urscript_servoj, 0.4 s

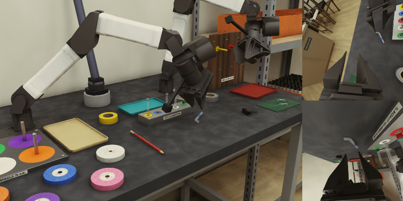R joints 51 49 55 47 59 -44, 367 170 55, -14 65 -75, -98 -22 -1, 34. L joints -34 11 97 66 37 49, 404 342 193, 49 -63 -60, -80 -5 -60, 34. Camera 1050 -548 417, -75 58 -33, 61 79 -1
servoj([0.8819, 0.8571, 0.9599, 0.8208, 1.0265, -0.7719]) # right
rq_move(140) # right
servoj([-0.5870, 0.1931, 1.6891, 1.1543, 0.6523, 0.8554]) # left
rq_move(140) # left

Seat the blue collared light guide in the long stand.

servoj([0.8793, 0.8758, 0.9860, 0.7798, 1.0080, -0.7934]) # right
